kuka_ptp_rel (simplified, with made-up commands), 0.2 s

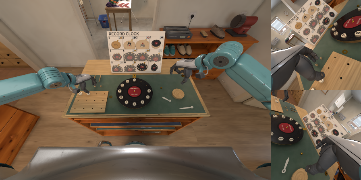R joints 49 57 -40 119 62 -73 18, 472 -234 176, 1 0 -100, 86 51 1, 47, tips 15 5 124, 15 89 124, 6 43 74. L joints 66 70 -81 117 49 -47 41, 464 283 90, 1 -1 -100, -95 32 -1, 48, tips 15 -15 124, 24 -78 125, 7 -78 125. Torso joints 366. Base. Head 0 55. Camera 121 0 551, 57 0 -82, 0 -100 0

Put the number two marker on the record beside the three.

R: GRIP(46.6)
L: PTP_REL {A1 -1.74, A2 2.78, A3 -0.18, A4 -2.34, A5 0.89, A6 3.32, A7 -1.71}
